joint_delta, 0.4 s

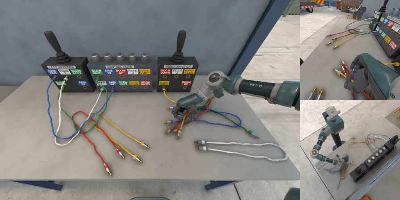R joints 104 56 -123 96 -35 62 128, 436 -156 55, -47 10 -88, 24 97 -1, 11, tips 17 28 106, 17 65 107, 6 43 74, -10 40 66, -21 39 60. Torso joints 662. Base. Head 0 47. Camera 133 -5 523, 68 0 -73, 0 -100 0

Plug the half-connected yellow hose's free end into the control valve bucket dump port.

R499507497513495480511501t500499500i500500500m500500500r500500500l500500500 T499 B500500500
